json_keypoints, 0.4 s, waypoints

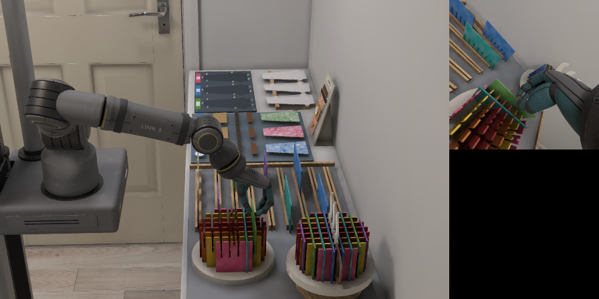R 487 -203 947, -4 1 -100, 100 2 -4, 8, tips 12 29 104, 18 50 105, 3 50 105. Base. Camera 390 -1490 1811, 2 87 -49, 100 -3 0
{"arm": {"points": [491.3, -203.9, 1067.2, 473.0, -203.2, 947.8, 501.1, -202.8, 946.8], "thumb": [11.9, 29.2, 103.9], "index": [18.3, 49.9, 105.0], "middle": [2.9, 49.9, 104.8]}, "base": [0.0, 0.0, 0.000]}

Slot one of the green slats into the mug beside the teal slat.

{"arm": {"points": [487.4, -206.4, 1073.1, 471.9, -206.1, 953.1, 503.2, -206.2, 953.1], "thumb": [12.9, 27.7, 103.9], "index": [18.2, 50.8, 105.0], "middle": [2.9, 51.7, 104.8]}}
